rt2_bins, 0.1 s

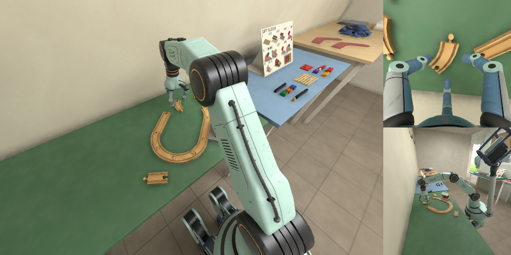R 605 -130 47, 1 -1 -100, 37 93 0, 67, tips 0 -42 147, 36 20 147, -35 21 146. Base. Camera 84 163 504, 52 -40 -76, -61 -79 0

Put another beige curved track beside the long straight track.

0 128 128 125 128 128 128 135 128 128 128 128 128 128 128 128 128 128 128 128
